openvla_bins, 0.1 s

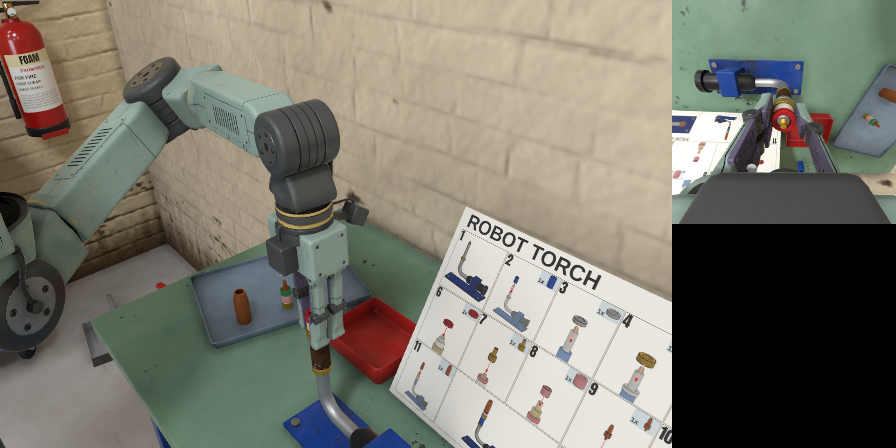R -24 122 721, 7 86 51, -63 -36 69, 28. Base. Camera 673, -7 -86 -51

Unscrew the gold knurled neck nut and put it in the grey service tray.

128 127 128 128 128 128 40 128 128 128
